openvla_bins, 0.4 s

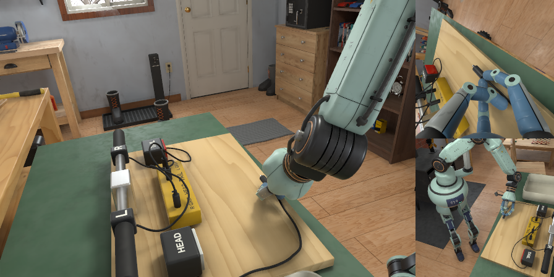R 133 98 666, -14 34 93, 24 92 -31, 15, tips 0 29 102, 8 0 144, -9 1 144. Base. Camera 440, -8 -89 -45

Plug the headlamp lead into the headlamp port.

107 96 112 80 147 157 0 128 128 128 128 128 128 128 128 128 128 128 128
